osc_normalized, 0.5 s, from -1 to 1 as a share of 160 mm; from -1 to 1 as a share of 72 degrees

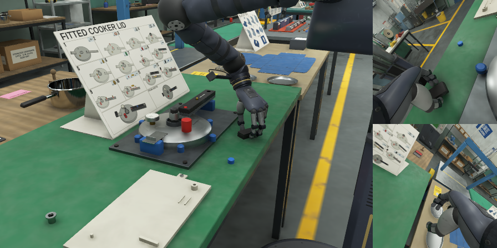R 419 -436 312, 0 0 -100, 100 0 0, 40, tips 15 19 124, 24 75 125, 6 74 125, -10 40 66, -21 39 60. L 261 110 18, 0 0 -100, 92 -40 0, 38, tips 15 -20 124, 24 -73 125, 6 -73 125, -10 -40 66, -21 -39 60. Camera -139 1005 457, 53 -75 -39, -82 -58 -1

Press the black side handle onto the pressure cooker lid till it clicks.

[0.000, 0.000, 0.000, 0.000, 0.000, 0.000, 0.15, 0.000, 0.000, 0.000, 0.000, 0.000, 0.000, 0.000, 0.000, 0.000, 0.000, 0.000, 0.000, 0.000, 0.000, 0.000, 0.000, 0.000, 0.000, 0.000, 0.000, 0.000, 0.51, 0.001, -0.024, 0.000, 0.000, 0.045, 0.000, 0.000, 0.048, 0.000, 0.000, 0.000, 0.000, 0.000, 0.000, 0.000]
